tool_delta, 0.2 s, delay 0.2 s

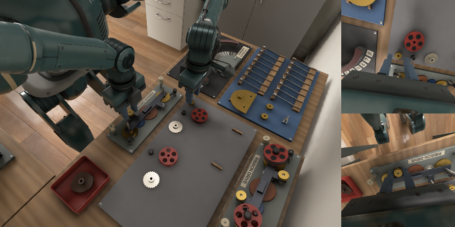R -111 510 369, 0 100 0, 61 0 79, 27. L 81 506 432, 0 100 1, -57 1 -82, 32. Base. Camera 550, 2 81 58, 100 -2 0

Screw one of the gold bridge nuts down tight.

R500500500500500397500 L500500500500500500499 B500500500
